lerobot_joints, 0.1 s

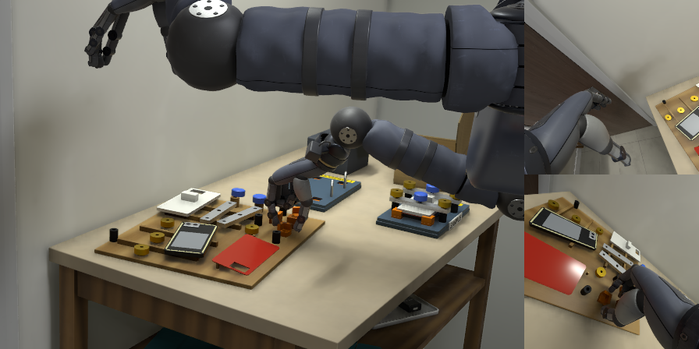R joints -6 22 2 116 10 -74 20, 460 -323 33, 0 0 -100, 98 -22 0, 18, tips 15 24 124, 15 69 126, 6 44 74, -10 40 66, -21 39 59. L joints 86 13 -67 86 49 -97 62, 611 -3 357, 0 0 -100, -100 0 0, 96, tips 15 12 123, 21 -106 124, 4 -106 125, -13 -107 122, -28 -104 102. Torso joints 752. Base. Camera 72 1142 578, 28 -92 -29, -95 -30 6
{"right_j1.pos": -6.3, "right_j2.pos": 21.6, "right_j3.pos": 2.3, "right_j4.pos": 116.2, "right_j5.pos": 10.1, "right_j6.pos": -73.9, "right_j7.pos": 20.2, "right_grip.pos": 18, "right_thumb_x.pos": 14.9, "right_thumb_y.pos": 23.8, "right_thumb_z.pos": 124.4, "right_index_x.pos": 15.2, "right_index_y.pos": 69.3, "right_index_z.pos": 125.6, "right_middle_x.pos": 6.2, "right_middle_y.pos": 43.9, "right_middle_z.pos": 74.4, "right_ring_x.pos": -10.2, "right_ring_y.pos": 40.3, "right_ring_z.pos": 66.1, "right_little_x.pos": -21.0, "right_little_y.pos": 38.8, "right_little_z.pos": 59.3, "left_j1.pos": 86.3, "left_j2.pos": 12.5, "left_j3.pos": -66.9, "left_j4.pos": 85.9, "left_j5.pos": 49.3, "left_j6.pos": -97.0, "left_j7.pos": 62.4, "left_grip.pos": 100, "left_thumb_x.pos": 15.1, "left_thumb_y.pos": 12.0, "left_thumb_z.pos": 123.1, "left_index_x.pos": 21.1, "left_index_y.pos": -105.7, "left_index_z.pos": 124.2, "left_middle_x.pos": 4.0, "left_middle_y.pos": -106.2, "left_middle_z.pos": 125.3, "left_ring_x.pos": -12.5, "left_ring_y.pos": -106.9, "left_ring_z.pos": 121.6, "left_little_x.pos": -28.1, "left_little_y.pos": -104.4, "left_little_z.pos": 102.2, "t1.pos": 751.5, "forward.pos": 0.0, "left.pos": 0.0, "turn_left.pos": 0.0}

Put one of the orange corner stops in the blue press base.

{"right_j1.pos": -6.3, "right_j2.pos": 21.6, "right_j3.pos": 2.3, "right_j4.pos": 116.2, "right_j5.pos": 10.1, "right_j6.pos": -73.9, "right_j7.pos": 20.3, "right_grip.pos": 9, "right_thumb_x.pos": 14.9, "right_thumb_y.pos": 29.7, "right_thumb_z.pos": 124.4, "right_index_x.pos": 15.2, "right_index_y.pos": 63.4, "right_index_z.pos": 125.6, "right_middle_x.pos": 6.1, "right_middle_y.pos": 43.9, "right_middle_z.pos": 73.8, "right_ring_x.pos": -10.4, "right_ring_y.pos": 39.9, "right_ring_z.pos": 65.6, "right_little_x.pos": -21.4, "right_little_y.pos": 38.7, "right_little_z.pos": 59.0, "left_j1.pos": 86.3, "left_j2.pos": 12.5, "left_j3.pos": -66.9, "left_j4.pos": 85.8, "left_j5.pos": 49.3, "left_j6.pos": -97.0, "left_j7.pos": 62.4, "left_grip.pos": 100, "left_thumb_x.pos": 15.1, "left_thumb_y.pos": 12.0, "left_thumb_z.pos": 123.1, "left_index_x.pos": 21.1, "left_index_y.pos": -105.7, "left_index_z.pos": 124.2, "left_middle_x.pos": 4.0, "left_middle_y.pos": -106.2, "left_middle_z.pos": 125.3, "left_ring_x.pos": -12.5, "left_ring_y.pos": -106.9, "left_ring_z.pos": 121.5, "left_little_x.pos": -28.1, "left_little_y.pos": -104.4, "left_little_z.pos": 102.2, "t1.pos": 751.6, "forward.pos": 0.0, "left.pos": 0.0, "turn_left.pos": 0.0}
